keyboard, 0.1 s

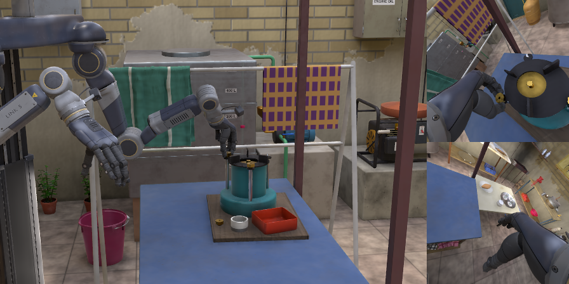R -254 403 1227, 0 100 0, 88 0 -47, 96, tips 15 -12 123, 21 106 124, 4 106 125, -13 107 122, -28 104 102. L 46 530 1864, 0 100 0, -47 0 -88, 18, tips 14 -27 124, 24 -61 125, 6 -59 126, -10 -41 58, -21 -40 53. Base. Camera 735, 0 26 97, 100 1 0

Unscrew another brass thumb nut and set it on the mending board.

L> r1 q3 x15 thumb -1 5 1 index 1 -4 1 middle 0 -3 2 little 0 0 -1
